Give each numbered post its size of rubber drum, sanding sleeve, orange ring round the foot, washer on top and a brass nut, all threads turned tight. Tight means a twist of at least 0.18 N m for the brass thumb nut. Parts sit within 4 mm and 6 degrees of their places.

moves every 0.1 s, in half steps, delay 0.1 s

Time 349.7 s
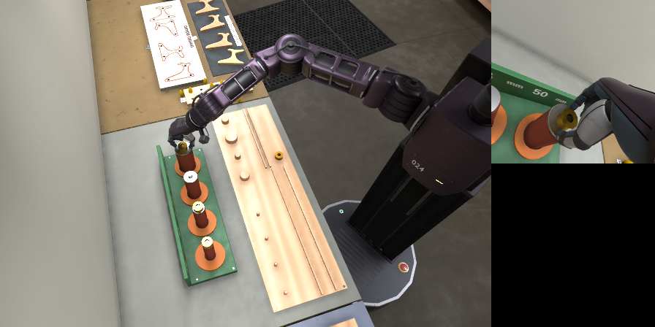C558 R457724400499600499400499494023t513515604i513564606m506536562r492534555l482533550e538663435

R501500502502420501500
R502498499500422500500
R502496499501422502500
R501496498501434502500
R503498495501462502500
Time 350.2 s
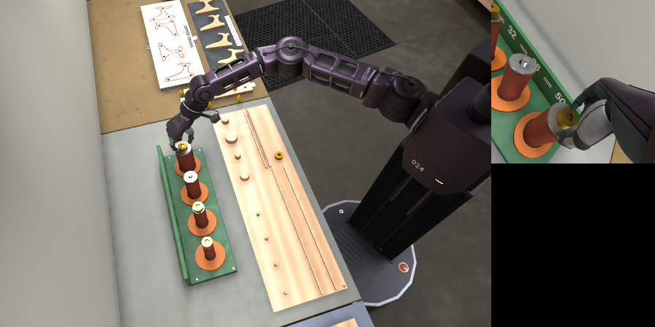C558 R457724401499600499425499434023t513515604i513564606m506536562r492534555l482533550e537667432

hold
R504498499500498500500
hold
hold
R504498499t500504501i500494500
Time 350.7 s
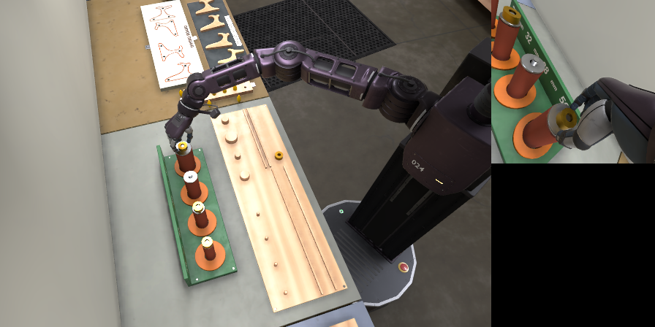C558 R457724401499600499429498430023t513515604i513564606m506536562r492534555l482533550e537667431

R504498499500502500500
R504496499500516500500t500504500i500494500
R504498499500532500500t500505500i500496500
R504498499500540500500t500505500i500499500
R504498499498542501500t500505500
